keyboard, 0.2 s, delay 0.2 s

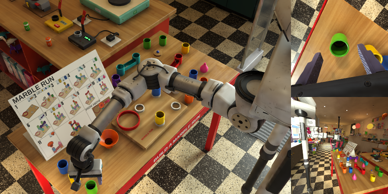R -208 1059 534, 0 100 1, -100 0 -5, 68. Base. Camera 1145, 0 74 67, 100 0 0

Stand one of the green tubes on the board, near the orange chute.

> f20
